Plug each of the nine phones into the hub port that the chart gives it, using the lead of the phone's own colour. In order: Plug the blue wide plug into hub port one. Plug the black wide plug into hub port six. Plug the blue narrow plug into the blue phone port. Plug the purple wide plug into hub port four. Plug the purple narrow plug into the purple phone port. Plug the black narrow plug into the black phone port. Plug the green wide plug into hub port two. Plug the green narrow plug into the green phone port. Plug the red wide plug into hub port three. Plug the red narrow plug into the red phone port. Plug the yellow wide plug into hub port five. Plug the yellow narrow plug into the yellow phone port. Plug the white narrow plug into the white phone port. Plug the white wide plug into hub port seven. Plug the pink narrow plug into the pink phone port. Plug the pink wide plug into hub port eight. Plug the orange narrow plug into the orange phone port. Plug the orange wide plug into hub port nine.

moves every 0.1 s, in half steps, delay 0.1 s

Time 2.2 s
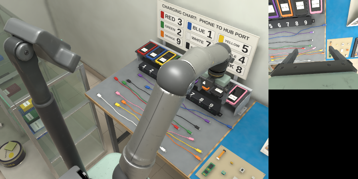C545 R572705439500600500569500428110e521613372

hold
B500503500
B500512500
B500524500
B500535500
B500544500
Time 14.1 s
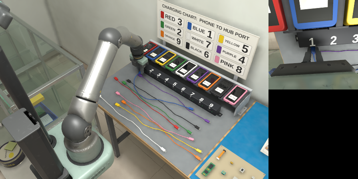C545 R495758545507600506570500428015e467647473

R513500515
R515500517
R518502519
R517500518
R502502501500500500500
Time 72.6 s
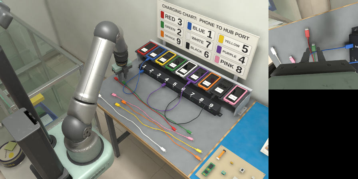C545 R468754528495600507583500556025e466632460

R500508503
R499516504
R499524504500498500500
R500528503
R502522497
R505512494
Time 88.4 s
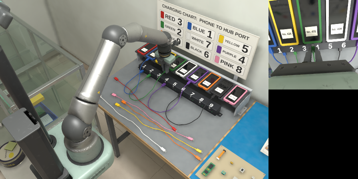C545 R531740524506600507569501428012e473638462

R510500507
R510500507
R508500509
R511500511
R513500513
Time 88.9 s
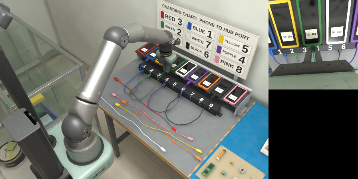C545 R533740525505600506569501428012e474640463

R514500511
R516500515502500497500
R502502501500500500500
R503502502502500497500
hold
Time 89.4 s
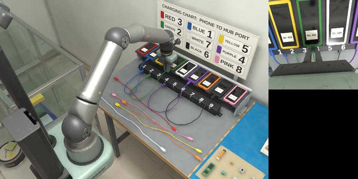C545 R533740525504600505570500428012e475641464

hold
hold
hold
R500500500502500497500
R498500499
hold
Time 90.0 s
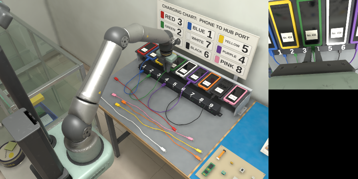C545 R533740525505600505570500428012e474640463

R500500497
hold
hold
R500500500500500500513
hold
hold
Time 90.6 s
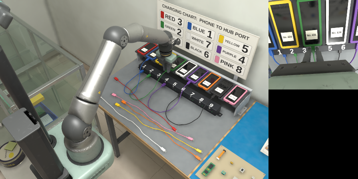C545 R533740525507600506570500428025e474640463

hold
R496496499
R485482496500496500500
R472468494500488500500
R455472496500470500500
R442484500499452502500
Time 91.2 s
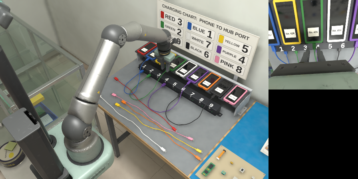C545 R529737524506600507572500431025e472636461

R431496505499444502500
R424502507500442500500
R413506514500442500500
R403508518500442500500
R393512524500444500500
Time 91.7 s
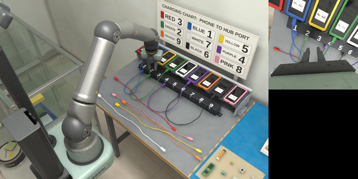C545 R510735526502600509597500476025e467629457

R388518524499444502500
R385522528499444502500
R385524528500444500500
R386530530500444500500
R390536529500446500500
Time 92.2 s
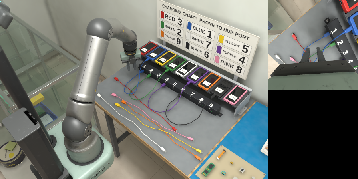C545 R479740533497600508595500530025e460627459

R404542527500458500500
R422544523500470500500
R451544515500484500500
R474538508
R490522503
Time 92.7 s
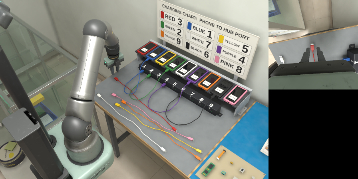C545 R455752539495600507579500561025e454633467

hold
hold
hold
R507514490499498502500
R513530483499496502500
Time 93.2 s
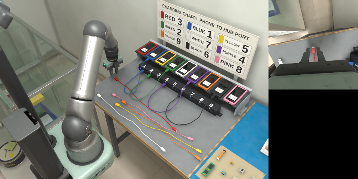C545 R454755539495600507579500561025e454635469

R512534484
R506528492502498501500
R502518497
hold
hold
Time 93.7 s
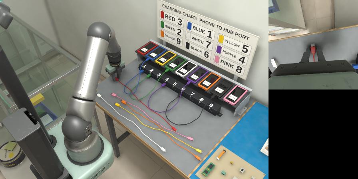C545 R456762536494600506578501563025e457638470

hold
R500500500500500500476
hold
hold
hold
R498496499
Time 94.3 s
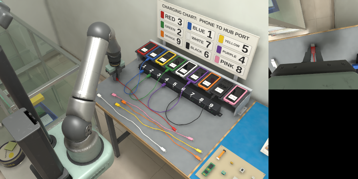C545 R456762536494600507578501563015e457638470

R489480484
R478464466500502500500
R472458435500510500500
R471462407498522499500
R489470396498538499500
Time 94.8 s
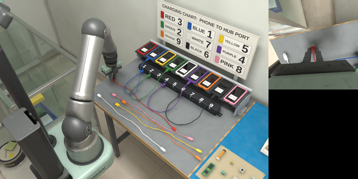C545 R452755526494600507581500558016e454630464

R514478400500552500500
R542486413499556502500
R561490431499556502500
R582496452498558499500
R595500472498558499500
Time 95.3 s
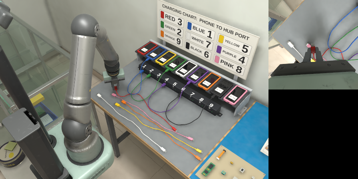C545 R461750502498600509599501513015e450617448

R602502493500558500500
R607504509500558500500e524520521
R606508526500556500500
R602510538500556500500
R597514547498556499500
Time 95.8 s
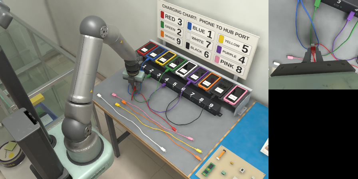C545 R489751504502600508591501458015e456620451

R588518556500554497500
R578524560501538498500
R567526557501522498500
R551522545
R533516533
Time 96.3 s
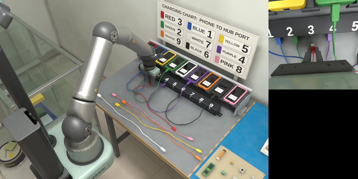C545 R511757519506600506570500428015e464635465

R518508516
hold
hold
hold
hold
R500500503
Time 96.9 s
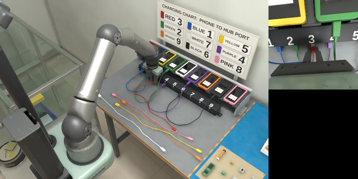C545 R514758522506600506570500428015e466639467

R502500504
R505502506
R507500508
R507500508
R510500507
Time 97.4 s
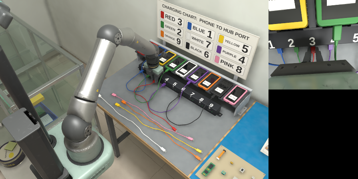C545 R515758523506600506570500429015e467640468

R511500511
R510500513
R512500514
R515500517
R515500517
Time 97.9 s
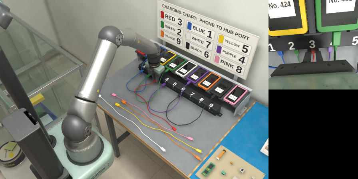C545 R517758525505600505570500428015e468642469

R517500518504500498500
R502502501500500500500
R502502504502500497500
hold
hold
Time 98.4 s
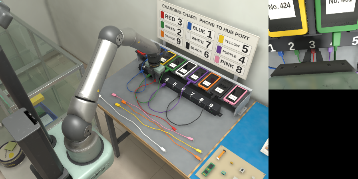C545 R517758525505600505569500428015e468642469

hold
hold
R503500502504500498500
R502500501
R500500500
R498500499
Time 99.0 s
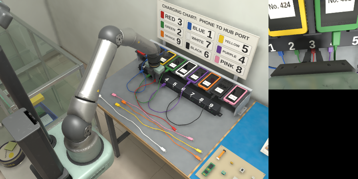C545 R517758525506600506569501428015e468642469

hold
hold
R498500499500500500510
R498500499500500500505
hold
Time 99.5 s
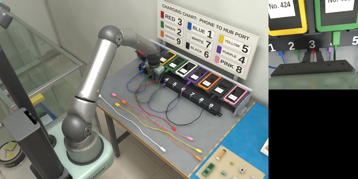C545 R517758525506600507569501428025e468642468

hold
R496486495
R494462485500504500500
R493450470500518500500
R495456454500540500500
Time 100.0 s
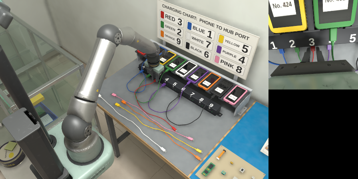C545 R516755523506600507568501427020e466638467

R499466446499556502500
R502474441499560502500
R506480434498560499500
R509482426498558499500
R511484417500558500500
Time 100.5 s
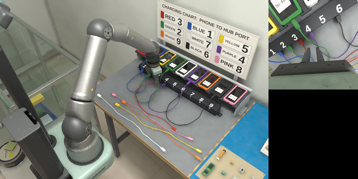C545 R516745508509600503526501403020e459629461

R514490410500560500500
R516492404499558502500
R520496399499558502500
R523502394498560499500
R522506393498560499500
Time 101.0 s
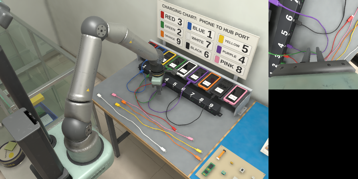C545 R520743485508600498476500403020e457622454

R522510396499558502500
R523516399499558502500
R523524404500552500500
R523532411500542500500
R518538428500530500500
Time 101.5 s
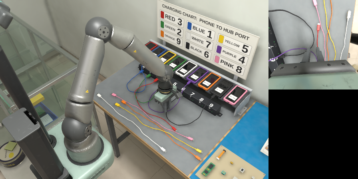C545 R526746457506600494427500431020e462622450

R510540457498514499500
R505530481
R501514496
R500502500
hold
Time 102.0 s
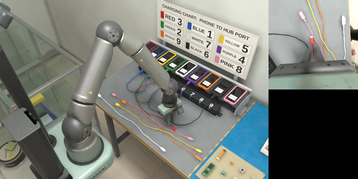C545 R530755443505600492416500446020e470625450

hold
R503510500502502501500
R506522499
R506528499500502500500
R503526500500502500500
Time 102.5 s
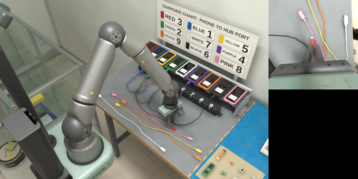C545 R530758443504600493415500447020e472627450

R509518489500502500500
R514508478
R513504477
R510504480
hold
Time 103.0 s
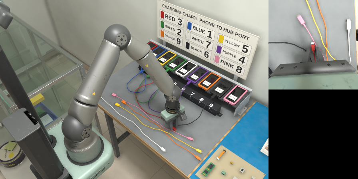C545 R533761439504600493415500447020e477629449

R502500497
hold
hold
R500500500500500500480
hold
hold
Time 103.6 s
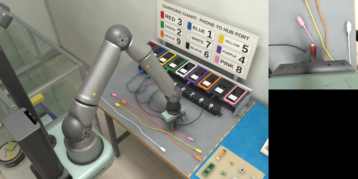C545 R534761438504600493415500447012e478630449

hold
R498498503
R489490517
R479478534e461490521
R471458548e443480522
R465444559
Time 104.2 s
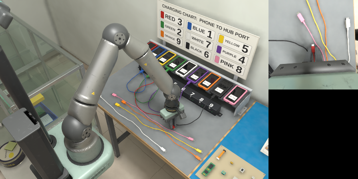C545 R532760441504600493415500448012e474628451

R457444573
R449450589500498500500
R444454598500488500500
R443460600499474502500
R450470595499460502500
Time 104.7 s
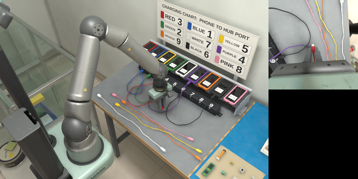C545 R518745464505600493417500444012e454621454

R454478589500448500500
R458480584502442501500
R459482582502442501500
R462488582500442500500
R462490582500442500500
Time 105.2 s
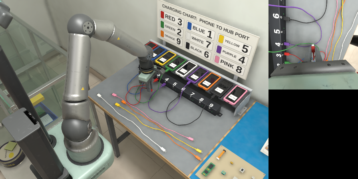C545 R506738488507600496452500412012e444619454

R462492585500442500500
R465494584502442501500
R467496586502442501500
R467496586500444500500
R467498586500444500500
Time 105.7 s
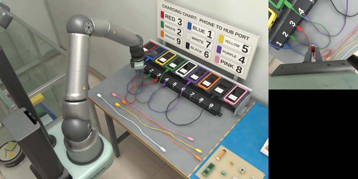C545 R495736511508600500507500400012e443622458

R468498587502442501500
R473500590502442501500
R475504597500444500500
R478510607501456498500
R486512613503468500500e508570559
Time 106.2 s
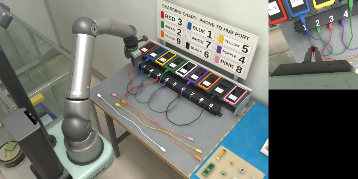C545 R487735536507600504558499419012e445630467

R505514605502482501500
R520518591
R528514565
R525508540
R517502518
